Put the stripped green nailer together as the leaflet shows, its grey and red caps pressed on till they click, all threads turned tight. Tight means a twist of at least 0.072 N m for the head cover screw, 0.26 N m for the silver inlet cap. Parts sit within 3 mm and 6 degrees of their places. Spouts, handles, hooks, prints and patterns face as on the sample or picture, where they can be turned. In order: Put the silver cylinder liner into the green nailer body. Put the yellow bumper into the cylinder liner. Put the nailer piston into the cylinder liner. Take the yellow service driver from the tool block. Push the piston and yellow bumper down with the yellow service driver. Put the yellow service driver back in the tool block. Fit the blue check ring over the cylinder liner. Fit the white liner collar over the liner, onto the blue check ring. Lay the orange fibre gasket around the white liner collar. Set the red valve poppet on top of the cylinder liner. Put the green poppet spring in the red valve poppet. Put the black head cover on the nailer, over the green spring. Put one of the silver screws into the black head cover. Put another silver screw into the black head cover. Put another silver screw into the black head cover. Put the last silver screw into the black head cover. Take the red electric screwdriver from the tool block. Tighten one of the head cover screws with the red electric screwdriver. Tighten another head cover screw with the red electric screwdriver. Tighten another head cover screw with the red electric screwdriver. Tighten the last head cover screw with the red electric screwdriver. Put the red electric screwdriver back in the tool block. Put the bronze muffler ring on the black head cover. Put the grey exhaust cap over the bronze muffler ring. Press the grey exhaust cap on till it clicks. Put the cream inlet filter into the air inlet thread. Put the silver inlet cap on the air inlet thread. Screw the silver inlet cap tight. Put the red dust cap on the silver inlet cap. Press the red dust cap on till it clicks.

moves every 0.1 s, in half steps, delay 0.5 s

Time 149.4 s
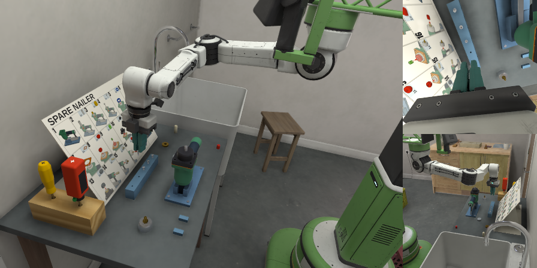C531 R464625423500600500592500461008e514557492

R500458500e500460500
R500460500e499462497
R500462500e501460498
R500468500e499460497
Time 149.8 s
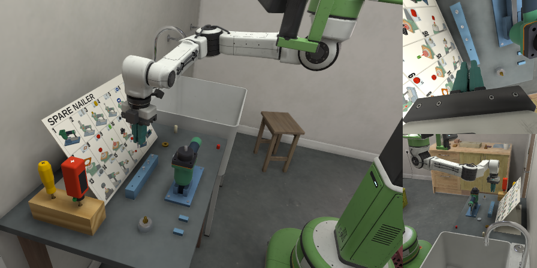C531 R464617423500600500592500461008e514549492

R501476498e499472497
hold
hold
hold
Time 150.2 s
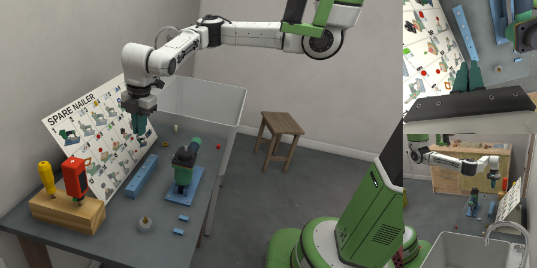C531 R464609423500600500592500461008e514541492

hold
hold
R515500501500494500500
R530502502500486500500
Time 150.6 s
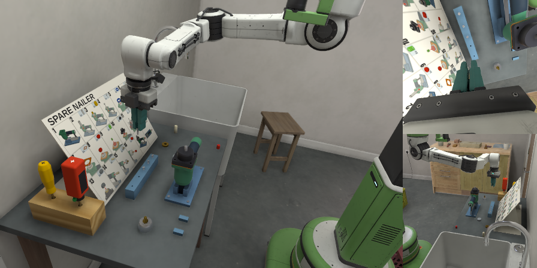C531 R464605423500600500592501461008e514535492

R551506502500476500500
R566510503501468498500
R575510503501464498500e516500531
R575510503499462497500e515498528
R569510502498462499500e517500529
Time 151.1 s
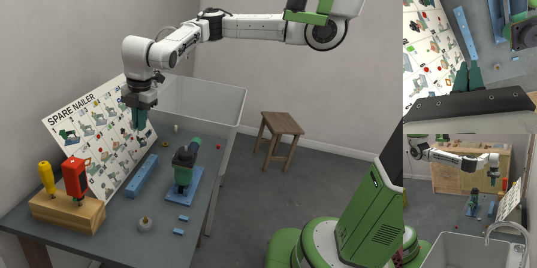C531 R464605423500600500592500461008e514535493

R562514503500462500500e515506523
R562518503501466498500e511506517
R558524501501472498500e511510514
R540528501500482500500e509516509
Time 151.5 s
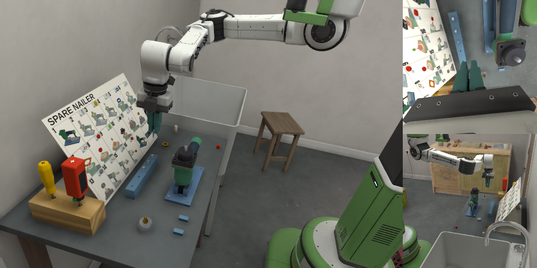C531 R478607424500600501598500482008e517536499

R518530500500490500500e504514502
R504520502e502510501
hold
hold
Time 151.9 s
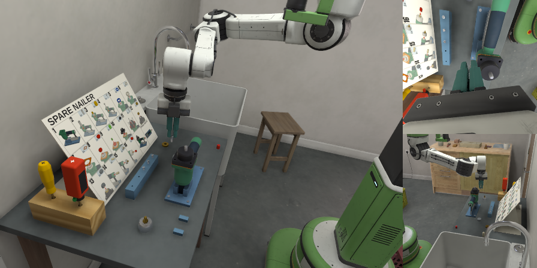C531 R491610424500600500600500509008e520537503

hold
hold
R501500498
R500502496
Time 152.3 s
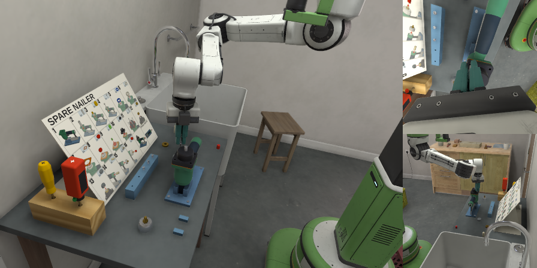C531 R497616424500600500598499518008e521539504

R500504496
R499508497
R500510500
R500512500
R502510501
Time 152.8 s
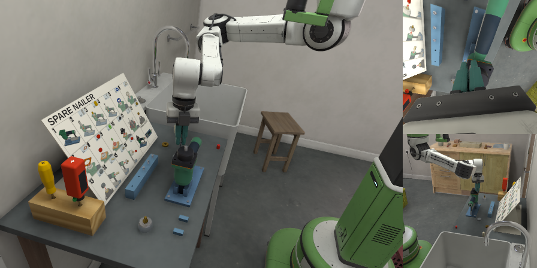C531 R497616424500600500598500518008e521540504

R502510501
R500512500
R500512500
R500510500
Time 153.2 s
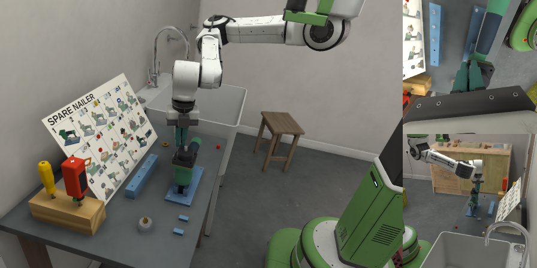C531 R496618424500600501598499518008e521541504

R500504500499500502500
hold
R500500500
hold
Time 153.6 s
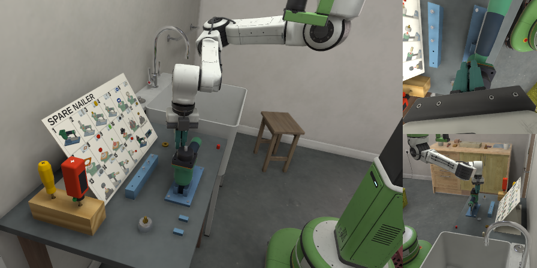C531 R497620424500600501598499518008e521542503

R500500500500500500510
R500500500500500500508
hold
hold
hold
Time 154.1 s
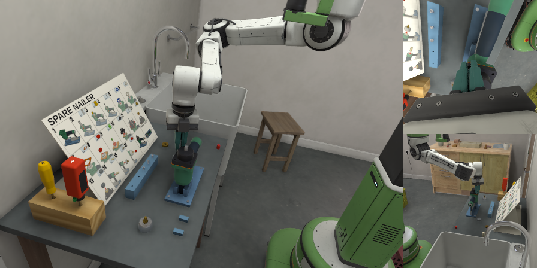C531 R497621424500600500598500518008e522543504

hold
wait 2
R500490500
R496482500500498500507
R473480504500492500500
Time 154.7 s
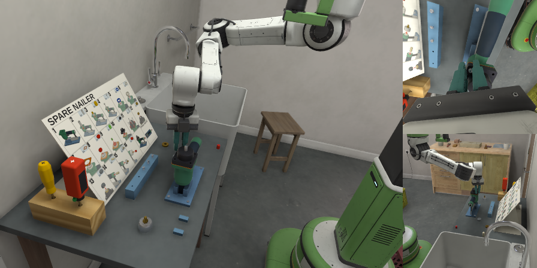C531 R496621424500600500598500518016e522543504

R448490509500486500500
R428518513500482500500e489494483
R417546513500480500500e487510473
R414566514500480500500e485522463
R420574515500482500500e485530459
R433578513500484500500
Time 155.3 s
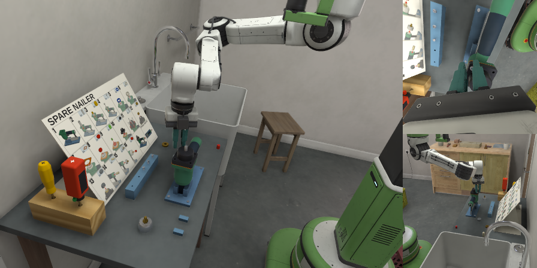C531 R496619424500600500598500519016e521542503

R448578509499486502500
R470566505
R490548502501496503500
R500524500
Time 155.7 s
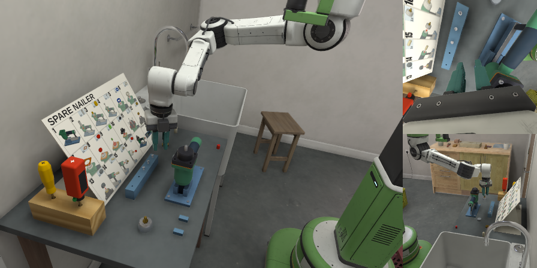C531 R478627427501600500594499534023e518543498

hold
R500500500500500500500
hold
hold
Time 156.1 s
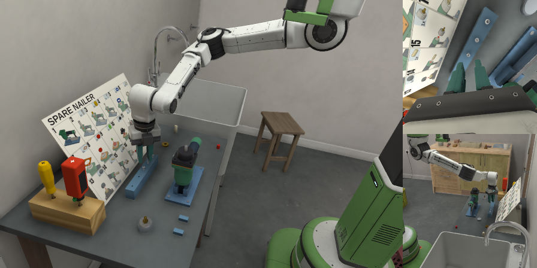C531 R467641429501600500591499542023e517551490

R503512499
R503524499
R501530498
R500526500e500508491
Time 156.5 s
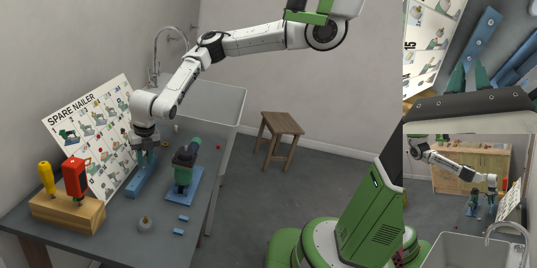C531 R467645429500600500590500543023e517553489

hold
hold
R500500500
R500500500500500500477
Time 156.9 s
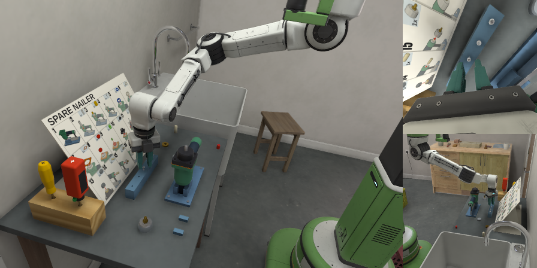C531 R467648429500600500590500543023e518554489

hold
hold
hold
hold
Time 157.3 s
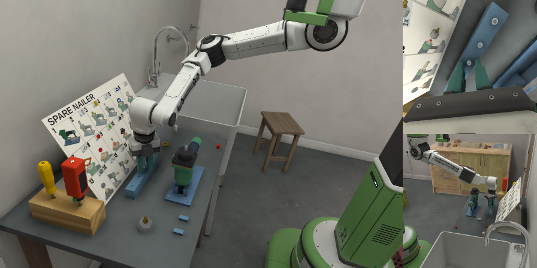C531 R467651429500600500590500543023e517555487

hold
hold
hold
hold
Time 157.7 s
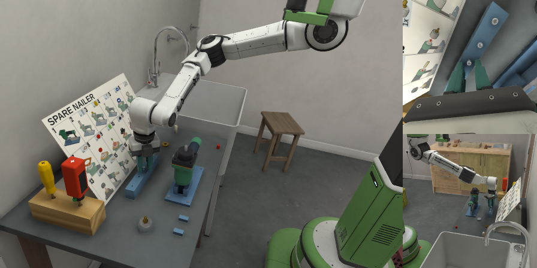C531 R467651429500600500590500543020e517556487

hold
R500492500
R500484500
R500474500
R501464498
R503436499500498500500
R505408498e493446526
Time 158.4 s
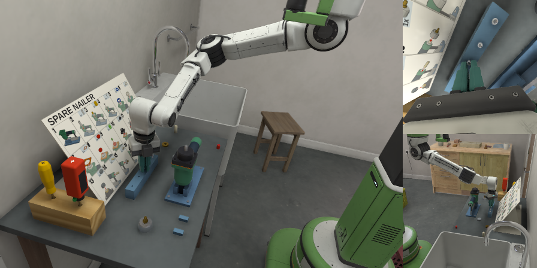C531 R467651429500600500590500543008e517556487

R515394492498496499500e492436528
R527394482e494436524
R545402474501496498500
R558412467
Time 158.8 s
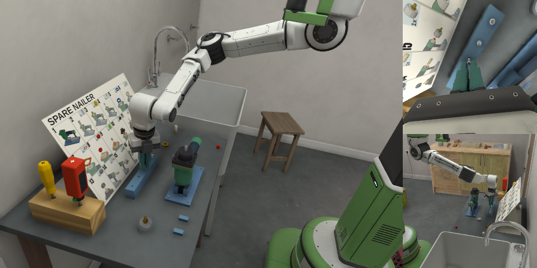C531 R467646428500600500590500543008e517553489

R571426458501498498500
R578436453500498500500e496468500
R584442451500496500500e493472492
R586448450e489472486
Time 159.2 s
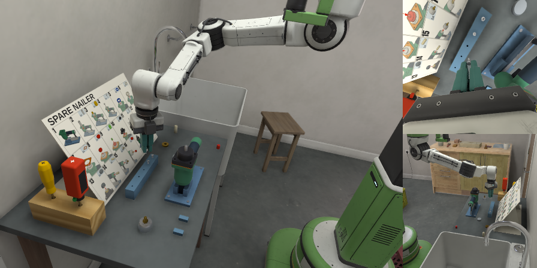C531 R470626427500600500589500545008e516541495

R588466447499496497500
R587488448501496498500
R566530460500496500500
R541566476500496500500
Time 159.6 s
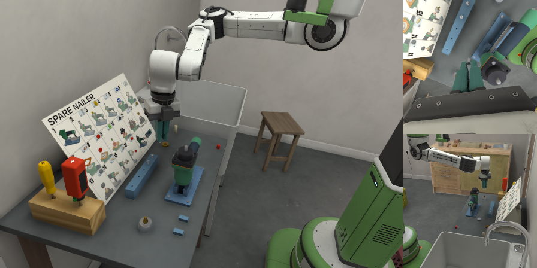C531 R484610419500600500588500547008e516533496

R519568490
R506548497e502526492
R501524498
R500508500
